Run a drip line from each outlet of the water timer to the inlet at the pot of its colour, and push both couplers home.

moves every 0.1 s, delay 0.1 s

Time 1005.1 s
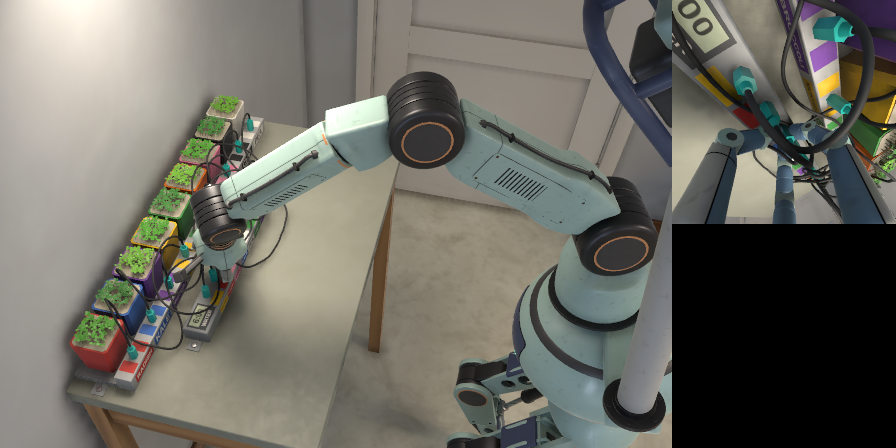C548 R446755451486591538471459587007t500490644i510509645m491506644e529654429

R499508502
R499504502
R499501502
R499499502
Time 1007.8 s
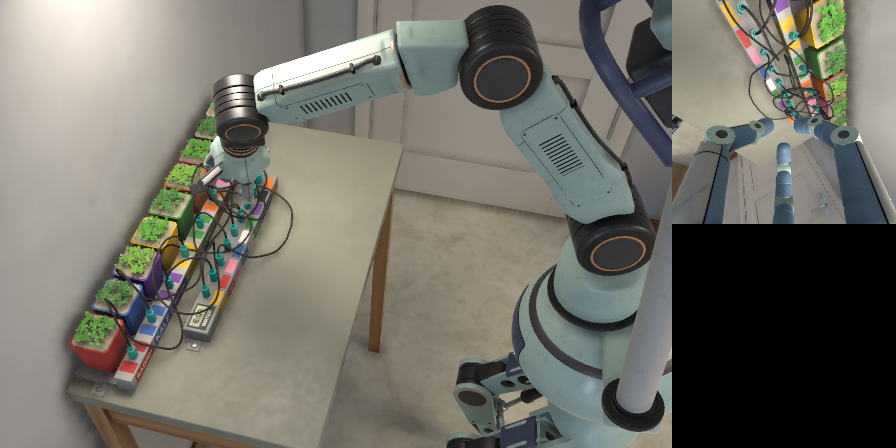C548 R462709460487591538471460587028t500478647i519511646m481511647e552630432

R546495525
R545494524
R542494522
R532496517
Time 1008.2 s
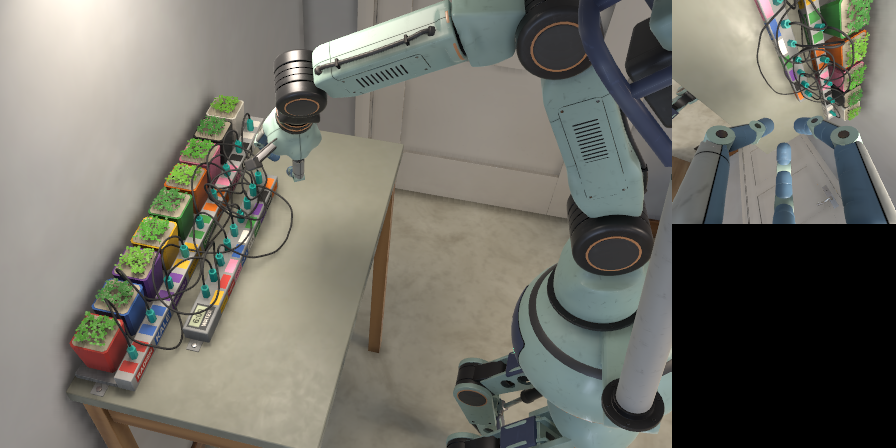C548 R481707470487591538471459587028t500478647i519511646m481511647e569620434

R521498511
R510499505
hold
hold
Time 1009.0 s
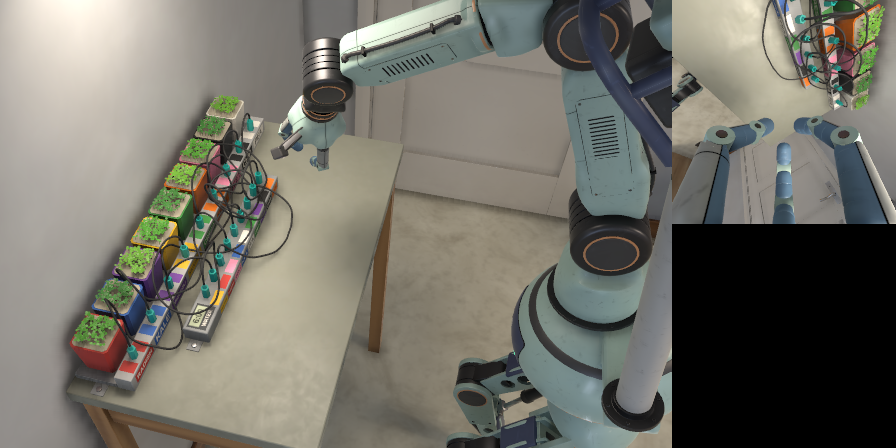C548 R489706474487591538471460587028t500478647i519511646m481511647e577617434

hold
hold
hold
hold
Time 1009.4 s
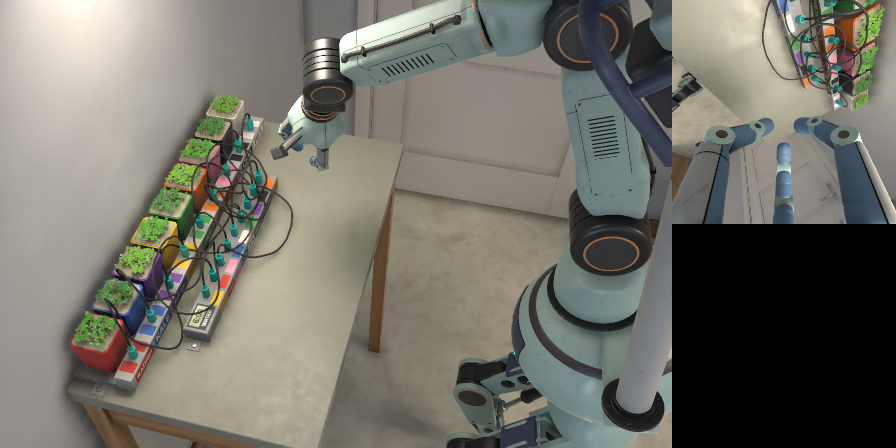C548 R489706474487591538471460587028t500478647i519511646m481511647e577617434

done
